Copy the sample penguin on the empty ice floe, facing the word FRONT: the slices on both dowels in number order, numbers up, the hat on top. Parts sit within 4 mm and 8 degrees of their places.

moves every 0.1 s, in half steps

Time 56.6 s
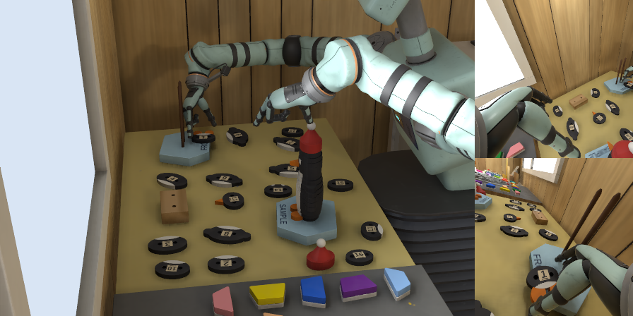C527 R471688664531591474435500424057t512492604i513587605m505537562e538654724 L518629540496587550600500508061t513511603i513411604m505464563e604617484

R504510502
R504522502
R502518502
R502506502
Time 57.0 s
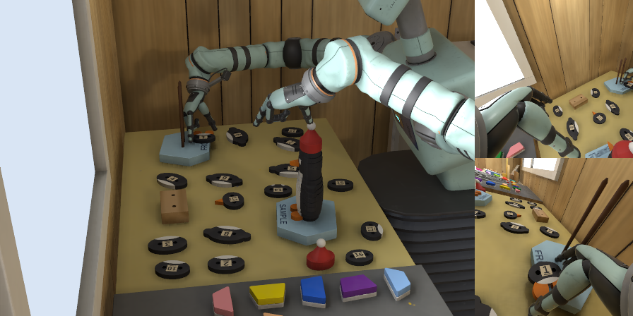C527 R471692665531591474435500424057t512492604i513587605m505537562e538656724 L518629540496587550600500508061t513511603i513411604m505464563e604617484

R502500500
hold
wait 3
Rt500508501i499495501
Ri499489501
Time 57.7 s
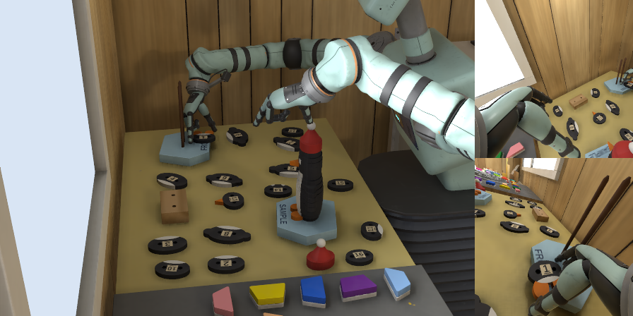C527 R471693665531591474435500424055t512494604i513586605m505537562e539656724 L518629540496587550600500508061t513511603i513411604m505464563e604617484

Ri500489500
Rt500505500i500497500
Rt500503500i500501500
Rt500507501i500497501m500500498
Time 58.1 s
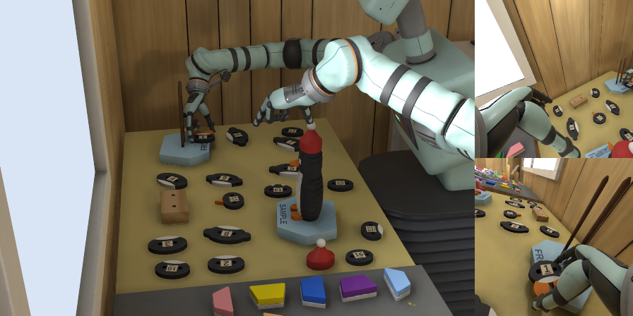C527 R471693665531591474435500424046t512500604i512580605m505537562e539656724 L518629540496587550600500508061t513511603i513411604m505464563e604617484

Rt501510501i501490501m500500497
Ri501489501
Rt500510500i500488501m500500497
Rt500511500
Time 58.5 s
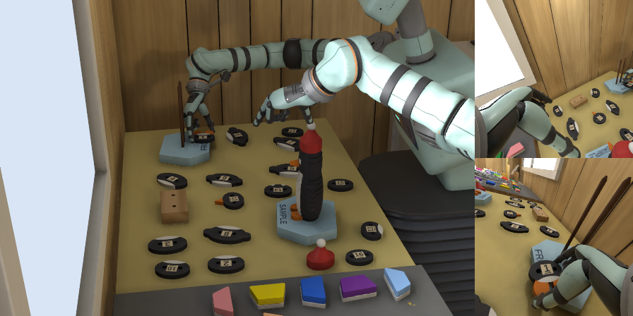C527 R471693665531591474435500424044t513501605i513579606m505537559e539656724 L518629540496587550600500508061t513511603i513411604m505464563e604617484

Rm500500497
hold
hold
R502496500i501489501m500500498
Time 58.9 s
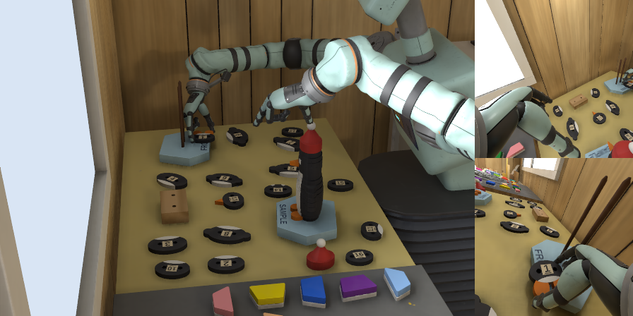C527 R471693665531591474435500424044t513501605i512579606m505537556e539656724 L518629540496587550600500508061t513511603i513411604m505464563e604617484

R502492502
R506472506500502500500
R510452514500508500500m500500498
R523444545500520500500
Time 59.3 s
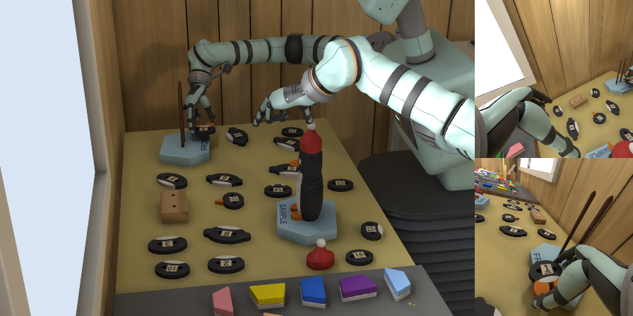C527 R473686667529591472432500427044t513501604i513579606m505537554e540653726 L518629540496587550600500508061t513511603i513411604m505464563e604617484

R534450577500534500500
R542462597498544500500
R540470597498548500500
R523464567500538498500
